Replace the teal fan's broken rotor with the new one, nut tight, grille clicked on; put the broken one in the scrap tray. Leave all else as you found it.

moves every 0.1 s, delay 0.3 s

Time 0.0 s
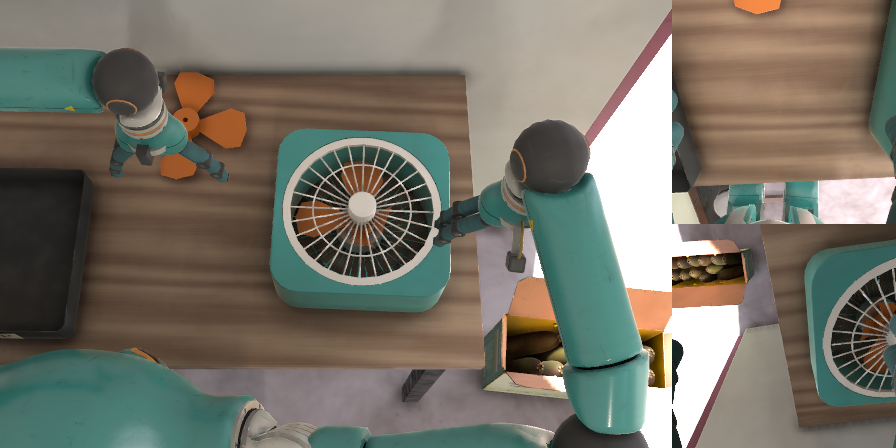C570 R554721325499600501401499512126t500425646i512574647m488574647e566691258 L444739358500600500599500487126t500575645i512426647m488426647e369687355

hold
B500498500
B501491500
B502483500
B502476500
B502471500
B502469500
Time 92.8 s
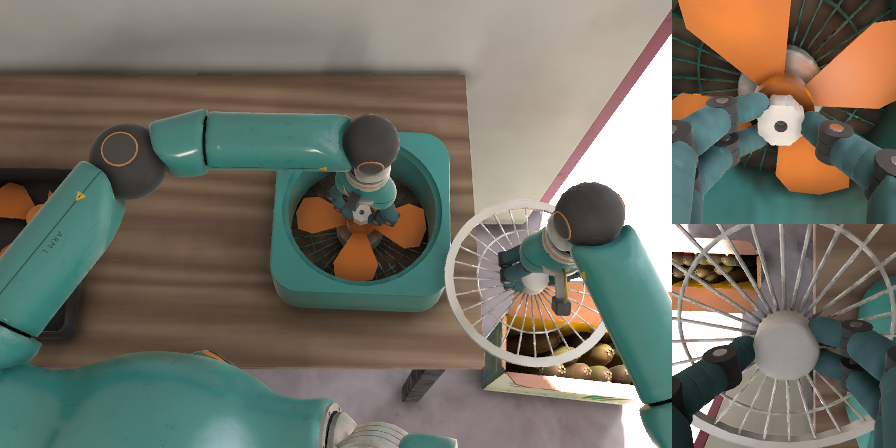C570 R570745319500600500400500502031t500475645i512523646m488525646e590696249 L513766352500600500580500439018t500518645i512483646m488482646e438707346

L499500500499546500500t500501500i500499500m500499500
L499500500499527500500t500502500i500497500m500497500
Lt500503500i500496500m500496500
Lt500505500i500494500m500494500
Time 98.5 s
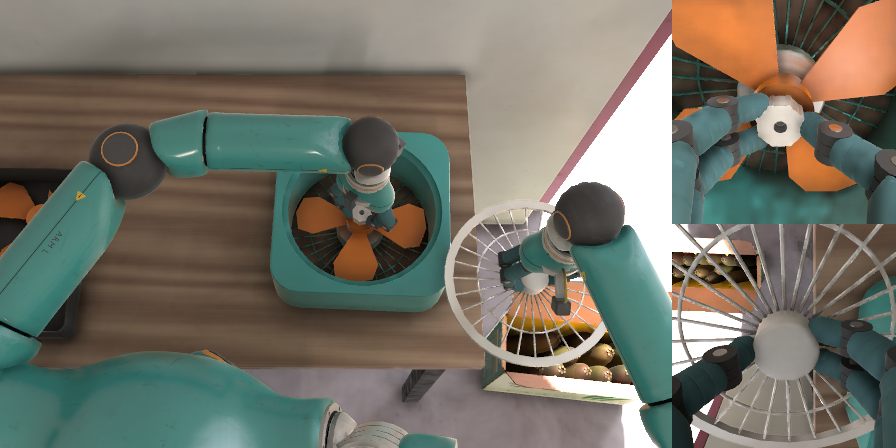C570 R570745319500600500400500502031t500475645i512523646m488525646e590696249 L513766352500600501575500434016t500517644i512484646m488483645e438707346

L500507500500506500500
L500508500
hold
L500507500499502500500
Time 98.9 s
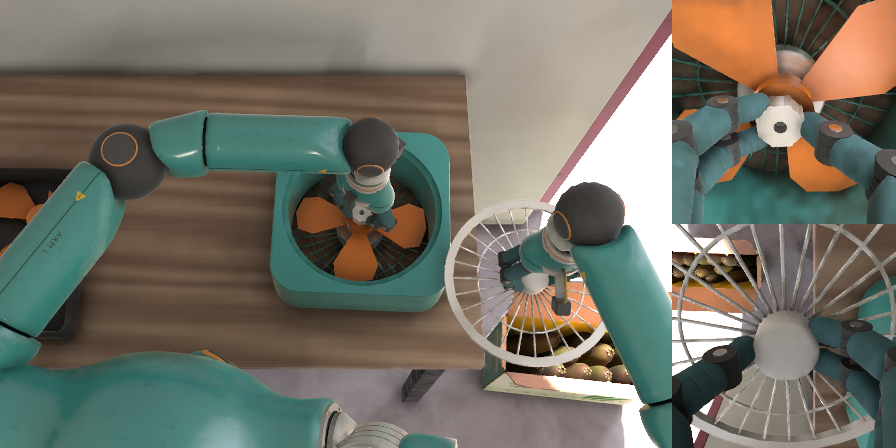C570 R570745319500600500400500502031t500475645i512523646m488525646e590696249 L513766352500600501573501432016t500517644i512483646m488483645e438708346

hold
hold
L500505500t500476489i500520492m500518493
L500503500499501500500t500492497i500507498m500507498
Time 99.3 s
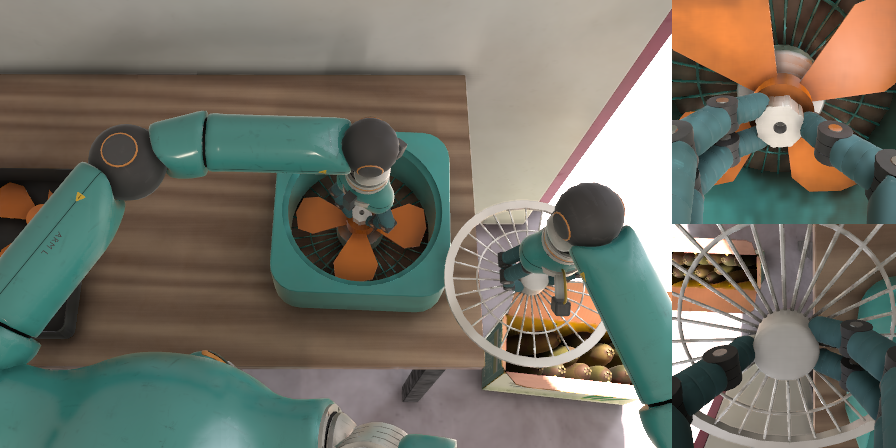C570 R570745319500600500400500502031t500475645i512523646m488525646e590696249 L513766352500600501573500432016t500517644i512483646m488483645e438708346

L500501500t500501500i500499500m500499500
L500500500t500502500i500498500m500498500
Lt500503500i500497500m500497500
Lt500503500i500497500m500496500
Lt500509500i500491500m500490500
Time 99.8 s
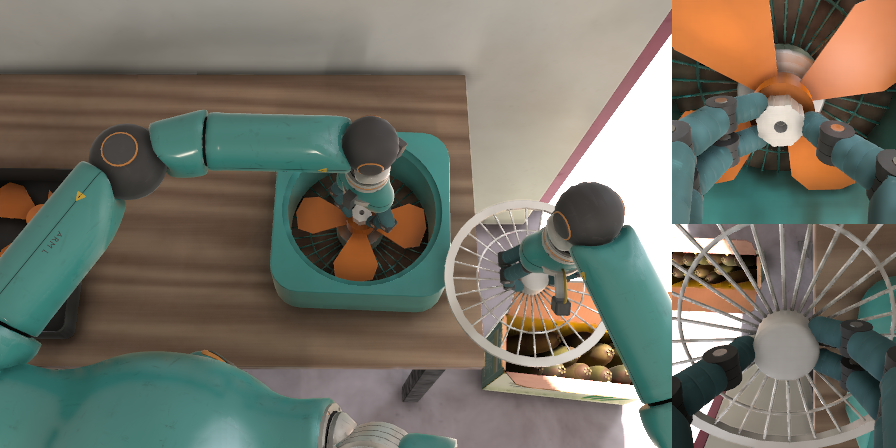C570 R570745319500600500400500502031t500475645i512523646m488525646e590696249 L513766352500600500573500432020t500519645i512482646m488482646e438708346

Li500490501m500488501
Lt500506501i500493501m500491501
L500499500t500503501i500498500m500497501
L500493500
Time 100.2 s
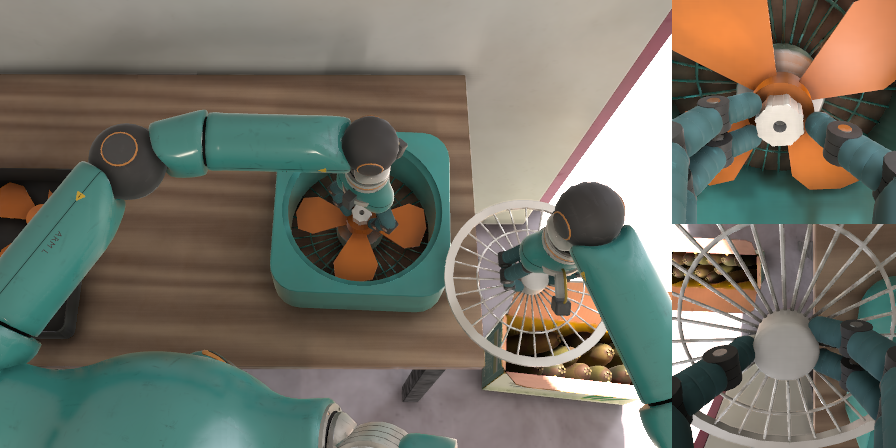C570 R570745319500600500400500502031t500475645i512523646m488525646e590696249 L513766352500600500572500431031t500524645i512476646m488476646e438708346

L500485500m500502500
L497474500
R499500500 L491466499t500504500i500496500m500497500
R495500503 L479469497t500513500i500487500m500488500
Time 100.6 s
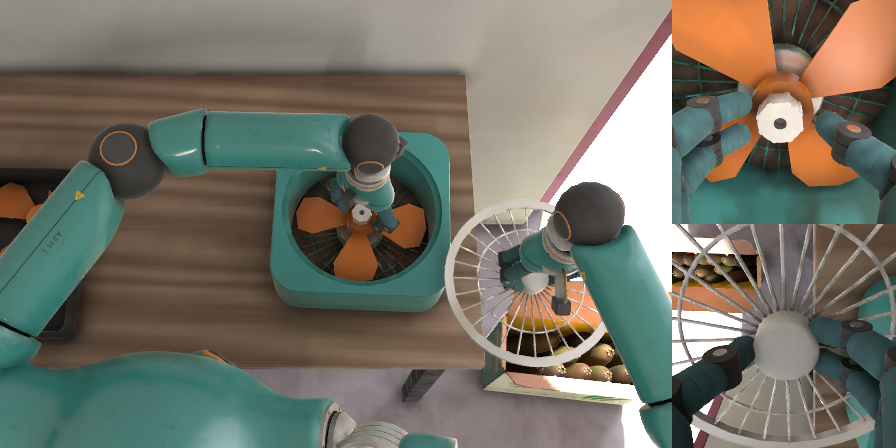C570 R570745319500600500400500502031t500475645i512523646m488525646e590696249 L513763352500600500572500431040t500529646i512472646m488471647e438706346

R488500507 L465477495t500520500i500480500m500481500
R475500514 L455486494m500483500
R463501520 L450490494
R456501524 L448492493
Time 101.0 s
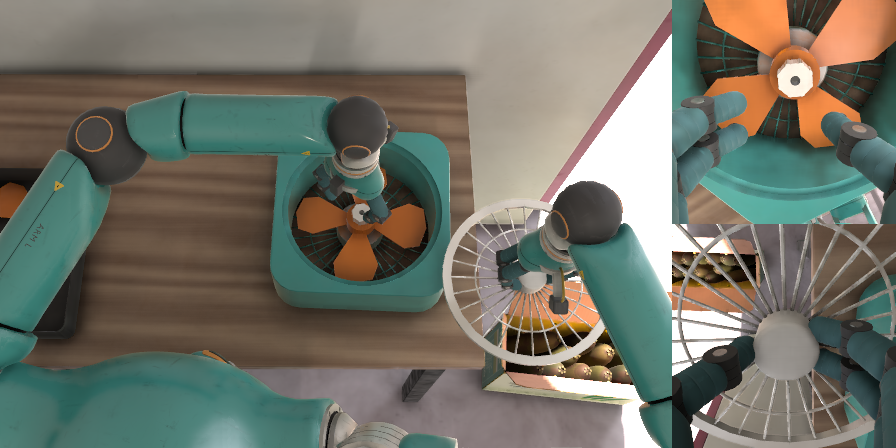C570 R568745320500600500400500502031t500475645i512523646m488525646e590696251 L504751350501600500572500431060t500539646i512462647m488463647e429699350

R453501525 L448491493
R452500526 L448491493
R453500526 L448492493
R453501526e480487545 L448492493
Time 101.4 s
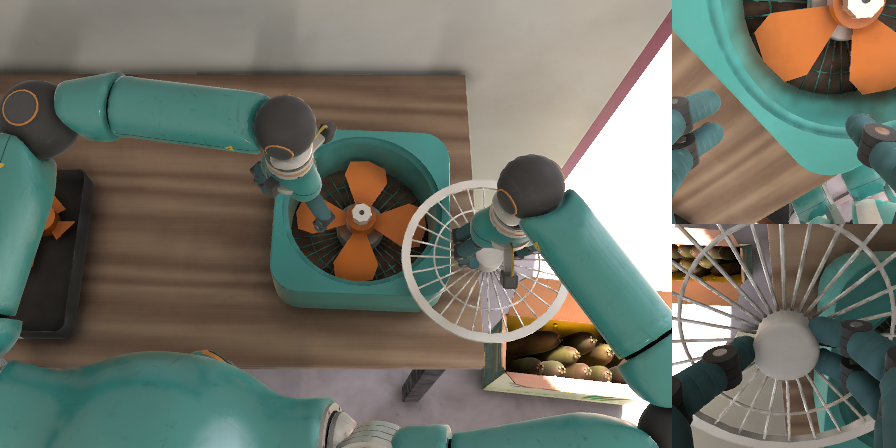C570 R553745329500600500400500502031t500475645i512523646m488525646e589692262 L485747348501600501572500431080t500549646i512452646m488452647e413697355

R453501526e477492546 L449491493
R452501526 L451492493
R455502524501500500500 L456493494499500501500
R463505520 L467494496
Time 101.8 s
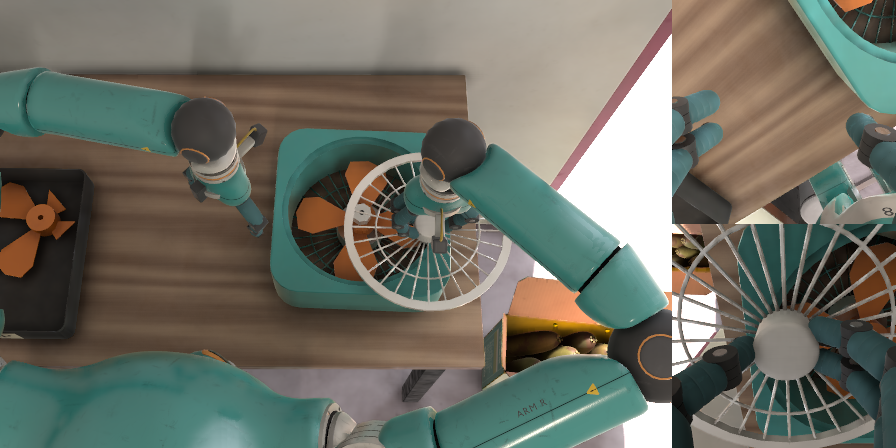C570 R533746340500600499400500502031t500475645i512523646m488525646e582685282 L463743345501600501572500431080t500549646i512452646m488452647e392696357

R473509515 L479496497
R486513508 L491498498
R495515503
R499512500
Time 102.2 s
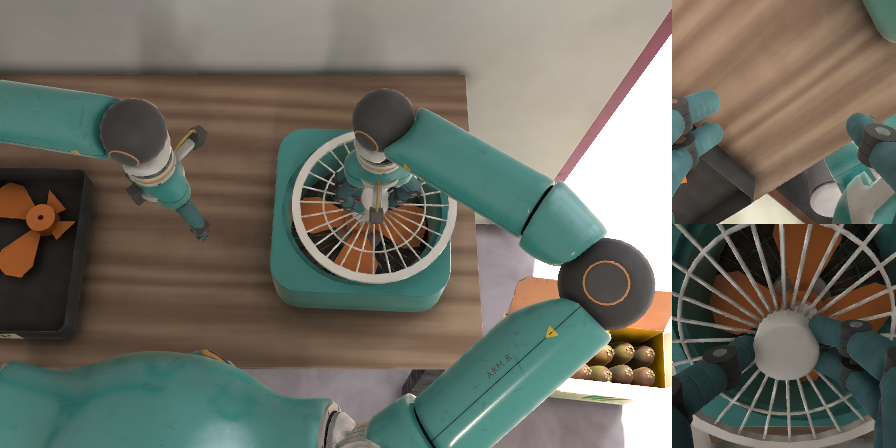C570 R515747350500600500400500502031t500475645i512523646m488525646e570682299 L446740343500600500572500431080t500549646i512452646m488452647e373695354

R500508500
R500504500
hold
hold
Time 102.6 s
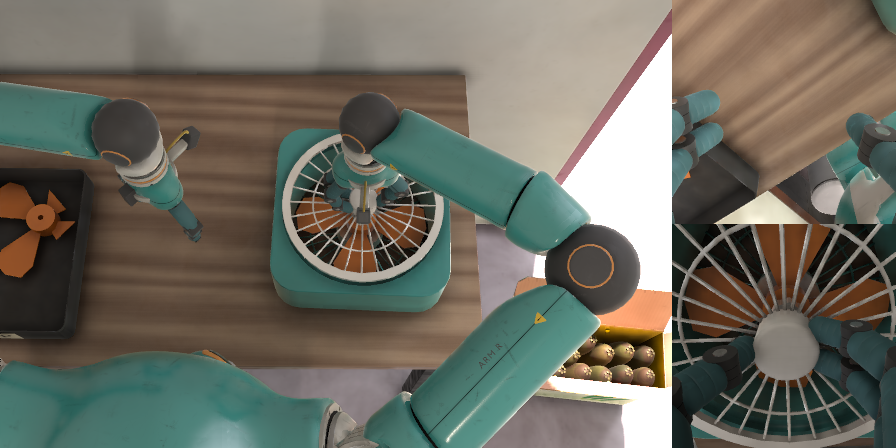C570 R513752351500600500400500502031t500475645i512523646m488525646e567683303 L444740343500600500572500431080t500549646i512452646m488452647e371695353

hold
R500502500
R500504500
R500506499
R500506499e502505501
R500506500
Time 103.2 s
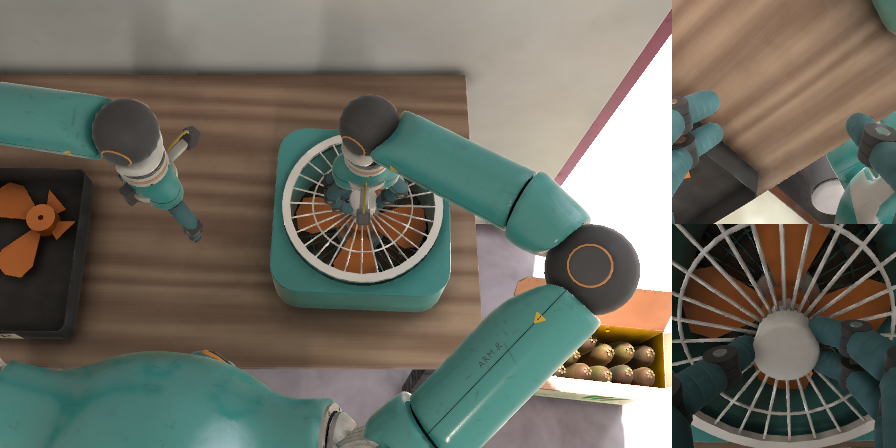C570 R513754352500600500400500502031t500475645i512523646m488525646e567683303 L444740343500600500572500431080t500549646i512452646m488452647e371695353

R500505500
R500504500
R500504500
hold
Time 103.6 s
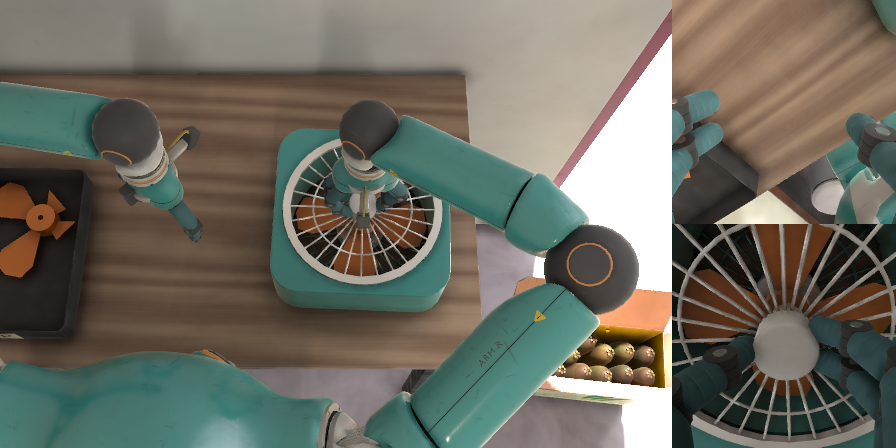C570 R513756351500600500400500503031t500475645i512523646m488525646e568685304 L444740343500600500572500431080t500549646i512452646m488452647e371695353

hold
R500504500
R500506500
R500508500t500532485m500473489
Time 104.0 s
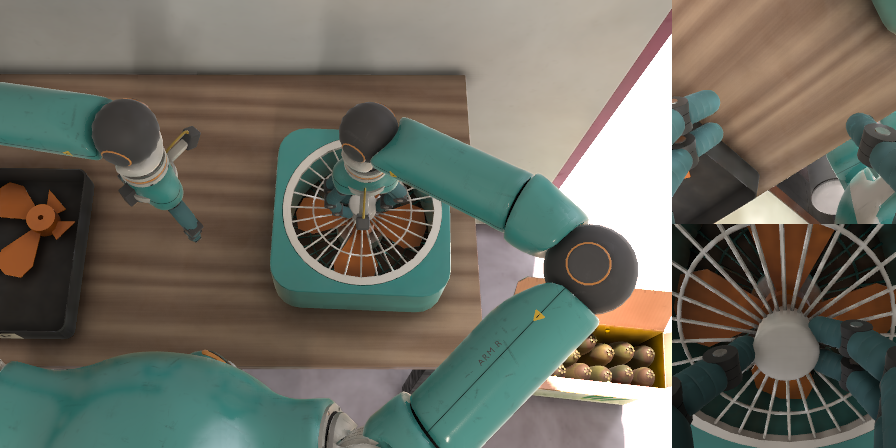C570 R513757351500600500400500502031t500475645i512523646m488525646e568685304 L444740343500600500572500431080t500549646i512452646m488452647e371695353

R501510500
R501513500 L500501501
R501515500t500533484i500476491m500475491
R501516499
R501517500
hold
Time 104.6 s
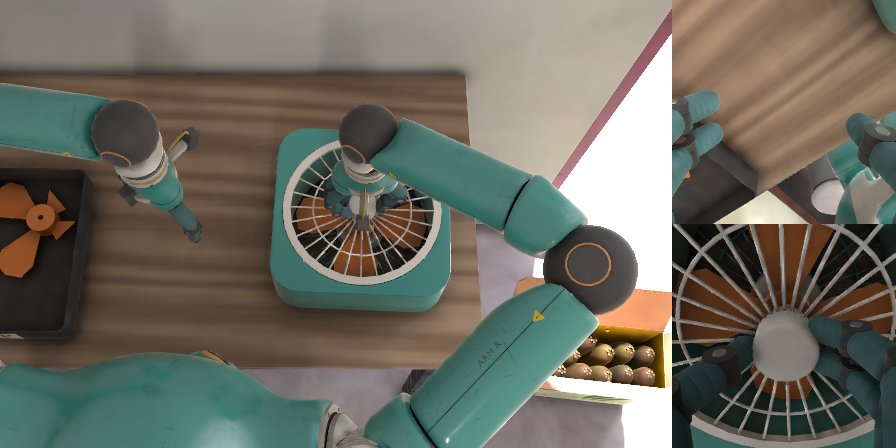C570 R512758351500600501400500502031t500475644i512522645m488524645e568685304 L444740342500600500572500431080t500549646i512452646m488452647e371695353

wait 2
R501513500
R501510500
R501507500
R501503500
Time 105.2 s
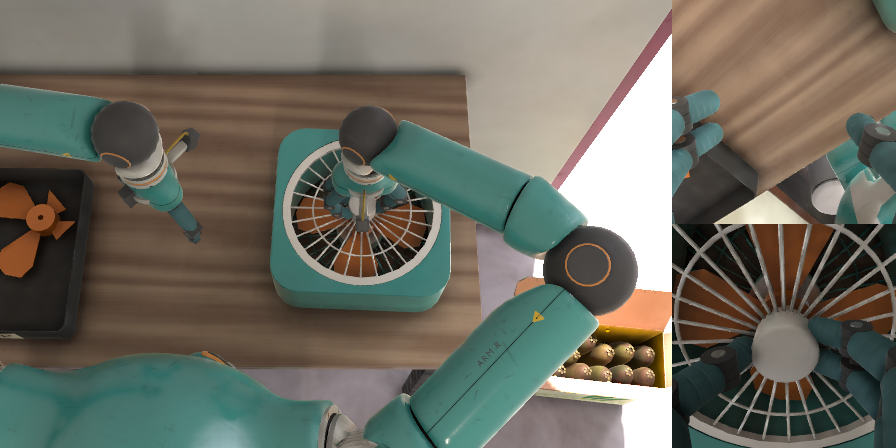C570 R512758351500600501400500503031t500475644i512522645m488524645e568685304 L444740342500600500572500431080t500549646i512452646m488452647e371695353

R501500500
R501498500
hold
hold
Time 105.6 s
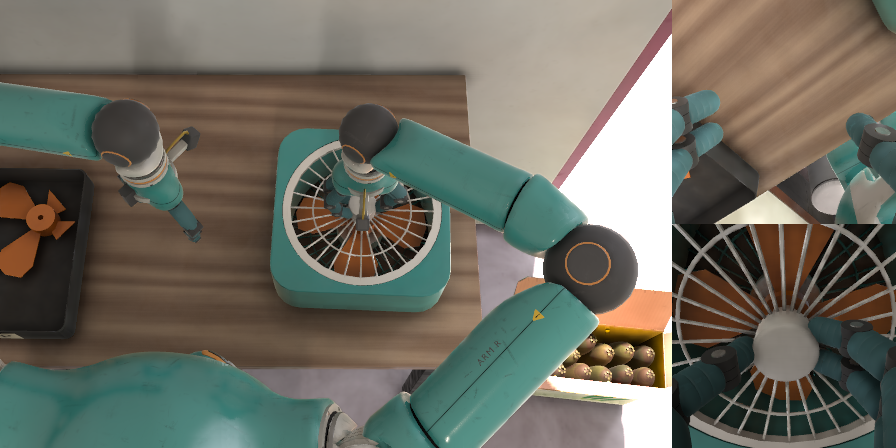C570 R513758351500600500400500502031t500475644i512523645m488525646e567685304 L444740343500600500572500431080t500549646i512452646m488452647e371695353

Rt500525490i500481494m500480494
R500500500t500509497i500493498m500493498
Rt500499500i500501500m500501500
Rt500498500i500502500m500502500
Rt500497500i500503500m500503500
R500500500t500496500i500503500m500503500
R500497500t500487500i500515500m500513500
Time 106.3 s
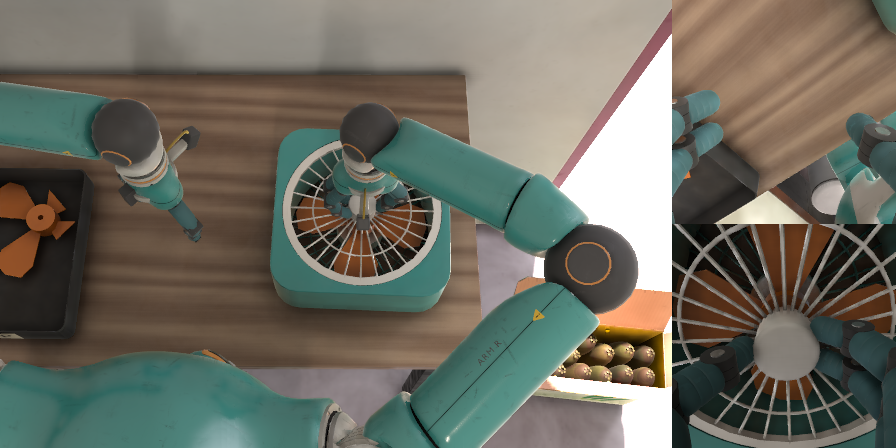C570 R513757351500600500400500503036t500473644i512525646m488527646e567684304 L444740343500600500572500431080t500549646i512452646m488452647e371695353

R501494500t500479501i500522500m500520500 L500500500
R502488499t500483501i500519500m500517500e503501497
R503481497t500489501
R509475492t500496500m500504500
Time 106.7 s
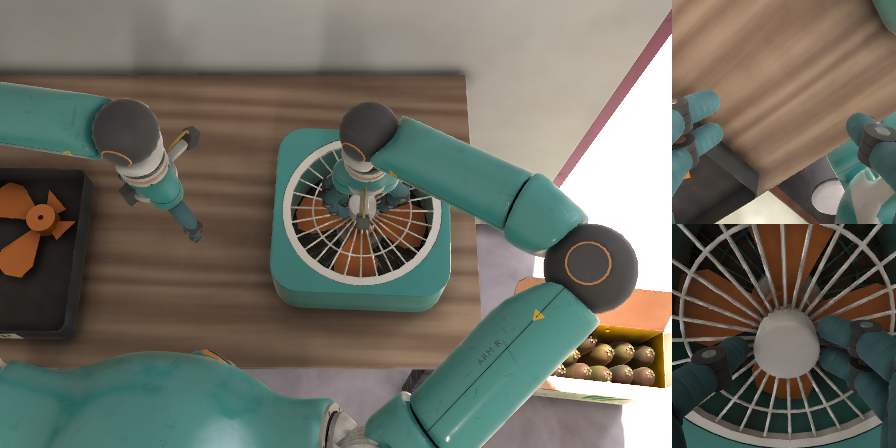C570 R513756351500600500400500502050t500466645i512532646m488534646e567684304 L444740343500600500572500431080t500549646i512452646m488452647e371695353

R515471487
R521469481
R525469478
R526470478
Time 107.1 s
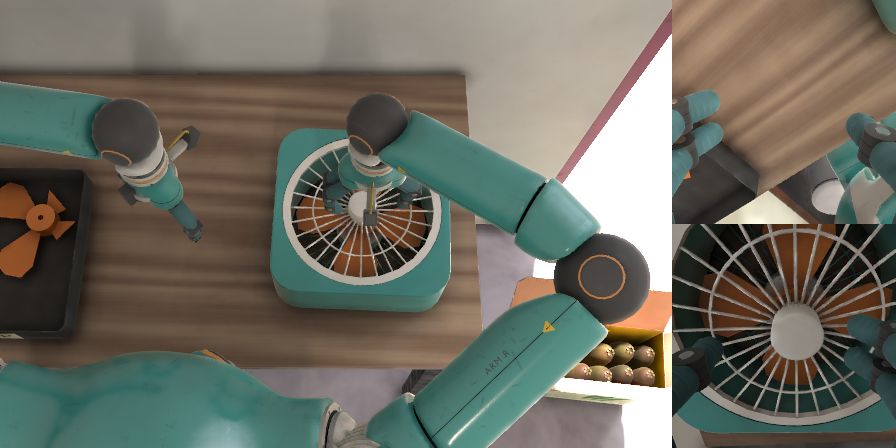C570 R516748349500600500400500502079t500451646i512547646m488547646e569683301 L444740343500600500572500431080t500549646i512452646m488452647e371695353

R523473480
R516480485
R510488491
R505495497
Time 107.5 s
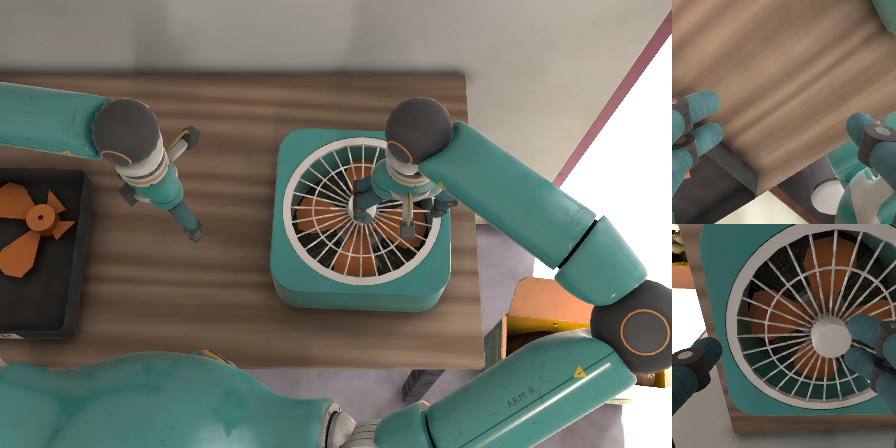C570 R527733339500600501400500502079t500451645i512548646m488548646e578681285 L444740343500600500572500431080t500549646i512452646m488452647e371695353

hold
R500500500
hold
hold
